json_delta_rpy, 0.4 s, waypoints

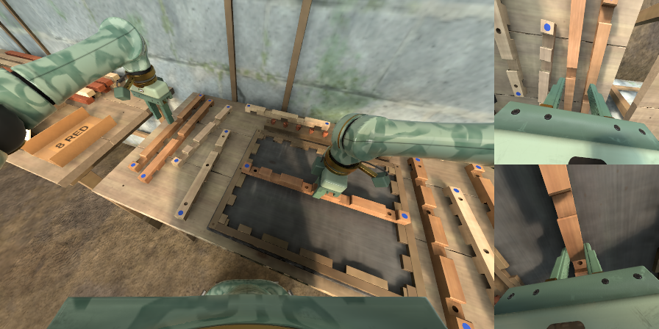R 402 -203 30, 0 2 -100, -93 36 0, 28. L 629 276 103, 0 0 -100, 45 89 0, 44. Base. Head 0 54. Camera 182 0 452, 59 0 -81, 0 -100 0

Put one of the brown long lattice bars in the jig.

{"right": {"position": {"x": 0.0, "y": 0.0, "z": -8.0}, "rotation": {"roll": 0.0, "pitch": -0.5, "yaw": 0.4}, "grip": 0.16}, "left": {"position": {"x": 0.2, "y": -0.5, "z": 0.2}, "rotation": {"roll": 0.1, "pitch": 0.1, "yaw": 0.1}}, "base": {"forward": 0.0, "left": -0.2, "turn_left": 0.0}, "head": {"pan": -0.1, "tilt": 0.1}}
